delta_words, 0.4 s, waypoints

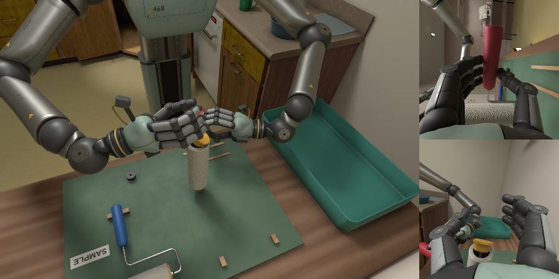R -21 353 395, 91 -26 31, 25 -25 -94, 60, tips 0 -46 145, 23 32 146, 0 32 147, -23 32 147. L 1 539 545, -99 4 9, 4 100 0, 21, tips 0 22 144, 23 -17 146, 0 -17 146, -23 -17 146. Base. Camera 677, 2 74 67, 100 -3 0

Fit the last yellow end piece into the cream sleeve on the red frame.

R up 2 away 1 tipnear 15 cw 1 tipleft 17 close 31t500517500i500485500m500485500r500485500 L down 9 away 1 tipaway 0 close 15t500469484i500517493m500517493r500519492 B500500500
